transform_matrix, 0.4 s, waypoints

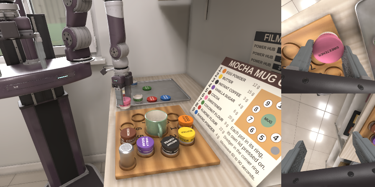R 345 -59 330, 0 0 -100, 0 100 0, 94. L 280 285 95, 1 0 -100, -42 91 0, 58. Base. Camera 893 -67 436, -74 54 -41, 61 79 -5
right matrix: -1.000 0.000 -0.001 0.345 0.000 1.000 -0.003 -0.059 0.001 -0.003 -1.000 0.330; gripper: 0.094
left matrix: -0.907 -0.421 0.011 0.280 -0.421 0.907 0.005 0.285 -0.012 0.000 -1.000 0.095; gripper: 0.058
base: 0.000 0.000 0.000

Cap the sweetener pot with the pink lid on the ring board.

right matrix: -1.000 0.000 -0.002 0.345 0.000 1.000 -0.001 -0.060 0.002 -0.001 -1.000 0.330
left matrix: -0.928 -0.372 0.009 0.365 -0.372 0.928 -0.002 0.238 -0.008 -0.005 -1.000 0.090; gripper: 0.048
